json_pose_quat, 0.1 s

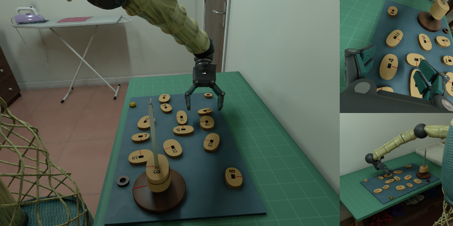R 816 35 79, -11 -70 -71, -99 14 2, 98. Camera 653 -638 498, 5 84 -54, 99 -9 -5
{"arm": {"position": [0.816, 0.035, 0.079], "rotation": [0.295, 0.608, -0.696, 0.244], "gripper": 0.098}}

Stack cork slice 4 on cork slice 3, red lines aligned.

{"arm": {"position": [0.827, 0.041, 0.072], "rotation": [0.294, 0.598, -0.705, 0.244]}}
